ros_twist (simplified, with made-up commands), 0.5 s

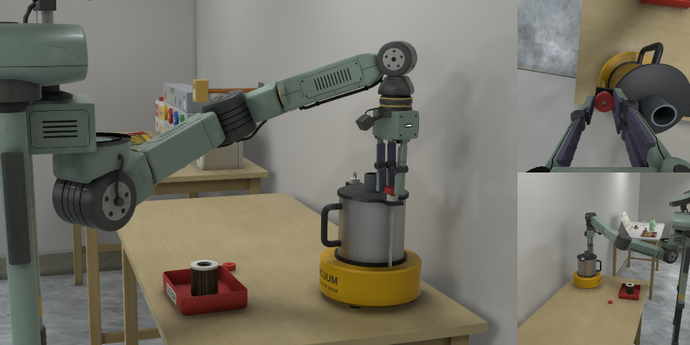R 806 10 262, 0 0 -100, -18 98 0, 29. Base. Camera 154 -1314 557, 27 95 -19, 96 -27 0

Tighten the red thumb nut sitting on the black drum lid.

twist: {linear: {x: 0.000, y: -0.001, z: 0.002}, angular: {x: 0.00, y: 0.00, z: 0.16}}
gripper: {position: 0.039}
cmd_vel: {linear: {x: 0.000, y: 0.000}, angular: {z: 0.000}}
